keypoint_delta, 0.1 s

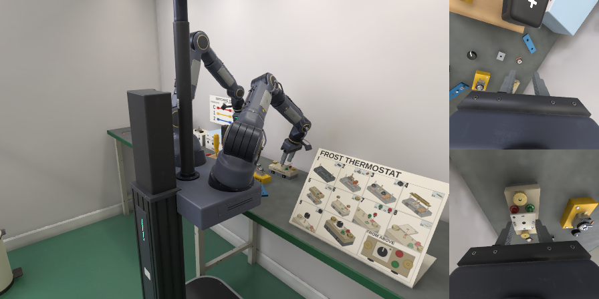R 312 535 1424, -22 94 27, -76 0 -64, 47. L 109 400 1538, 25 94 24, 43 -33 84, 37. Base. Camera 612, 0 31 95, 100 0 0

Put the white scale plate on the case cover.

R495500506496500496505500504 L500500500 B500500500
